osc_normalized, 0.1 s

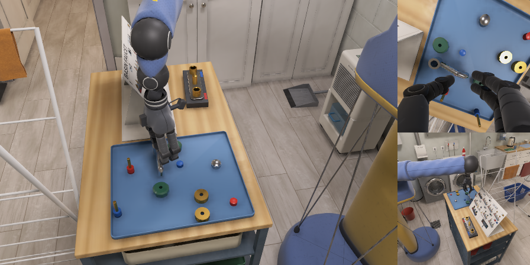R 750 -210 113, -1 0 -100, -19 98 0, 36, tips 0 -32 177, 15 27 178, -15 27 178. Camera 881 475 837, -24 -68 -69, -94 34 0

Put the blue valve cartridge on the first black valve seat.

[0.130, 0.079, -0.010, 0.000, 0.000, 0.000, 0.67, 0.000, -0.023, 0.011, 0.000, 0.039, 0.012, 0.000, 0.039, 0.012]
